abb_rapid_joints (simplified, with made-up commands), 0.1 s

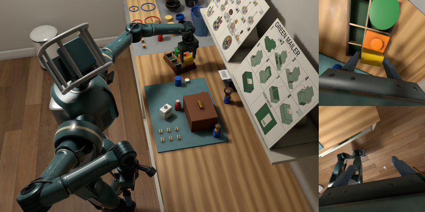R joints 35 113 -11 130 -59 97 -148, 259 -373 1119, 0 0 -100, 0 -100 0, 110. L joints 87 66 -96 52 -86 82 -75, 478 594 919, 0 0 -100, 88 48 0, 68. Torso joints 400. Base. Camera 430 -1031 2242, -6 68 -73, 100 4 -4
T_ROB_R: MoveAbsJ [35.1,112.8,-11.2,129.6,-59.1,96.9,-147.7], v10, fine, tool0;
T_ROB_R: g_MoveTo 110.0;
T_ROB_L: MoveAbsJ [87.1,66.1,-95.9,52.5,-85.5,82.3,-74.9], v10, fine, tool0;
T_ROB_L: g_MoveTo 68.2;
Set_torso [399.6];
Set_base [0.0,0.0,0.0];

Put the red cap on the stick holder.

T_ROB_R: MoveAbsJ [35.1,112.8,-11.2,129.6,-59.1,96.9,-147.8], v10, fine, tool0;
T_ROB_L: MoveAbsJ [87.5,66.1,-95.8,52.6,-85.7,82.8,-74.8], v20, fine, tool0;
Set_base [0.0,0.1,0.0];
